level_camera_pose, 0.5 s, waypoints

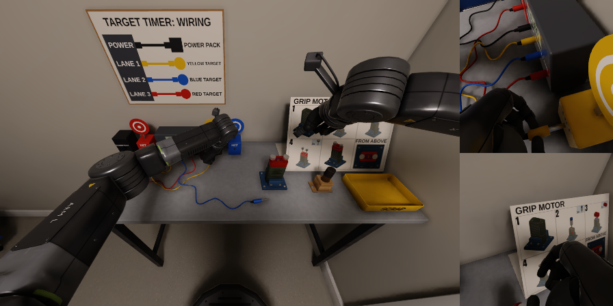R 204 251 373, -33 88 33, 70 0 71, 15, tips 17 26 106, 17 68 108, 7 43 74, -10 41 66, -21 39 59. L -71 471 498, 25 88 40, 94 -32 11, 2, tips 17 -34 106, 19 -57 108, 7 -45 64, -10 -43 57, -22 -42 51. Base. Head 0 38. Camera 503, 0 67 74, 100 0 0
R551563343467588533570500571015t500500500i500500500m500500500r500500500l500500500 L482618374525588540594468511002t500500500i500500500m500500500r500500500l500500500 B500500500 E500500

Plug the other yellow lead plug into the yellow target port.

L482618376525588540594468511000t502497499i500504498
